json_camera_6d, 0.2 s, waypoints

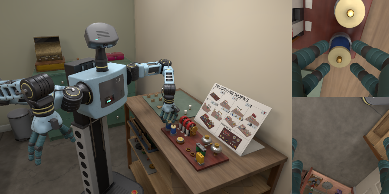R -312 170 659, 1 91 42, 53 -36 77, 112, tips 19 -66 131, 19 66 131, -19 66 131, -19 -66 131. L 145 154 1246, 3 91 42, -84 25 -48, 29, tips 19 22 131, 19 -23 131, -19 -23 131, -19 23 131. Base. Camera 735, -1 -91 -41
{"right": {"position": [-0.312, 0.170, 0.659], "rotation": [-0.846, -0.218, 0.488, 0.534, -0.359, 0.766], "gripper": 0.112, "thumb": [0.019, -0.066, 0.131], "index": [0.019, 0.066, 0.131], "middle": [-0.019, 0.066, 0.131], "ring": [-0.019, -0.066, 0.131]}, "left": {"position": [0.145, 0.154, 1.246], "rotation": [0.539, 0.340, -0.770, -0.842, 0.248, -0.479], "gripper": 0.029, "thumb": [0.019, 0.022, 0.131], "index": [0.019, -0.023, 0.131], "middle": [-0.019, -0.023, 0.131], "ring": [-0.019, 0.023, 0.131]}, "base": [0.000, 0.000, 0.000]}

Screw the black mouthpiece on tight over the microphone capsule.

{"right": {"position": [-0.312, 0.170, 0.659], "rotation": [-0.846, -0.217, 0.488, 0.534, -0.358, 0.766], "gripper": 0.112, "thumb": [0.019, -0.066, 0.131], "index": [0.019, 0.066, 0.131], "middle": [-0.019, 0.066, 0.131], "ring": [-0.019, -0.066, 0.131]}, "left": {"position": [0.148, 0.113, 1.255], "rotation": [0.568, 0.333, -0.752, -0.822, 0.260, -0.506], "gripper": 0.035, "thumb": [0.019, 0.028, 0.131], "index": [0.019, -0.029, 0.131], "middle": [-0.019, -0.029, 0.131], "ring": [-0.019, 0.029, 0.131]}, "base": [0.000, 0.000, 0.000]}
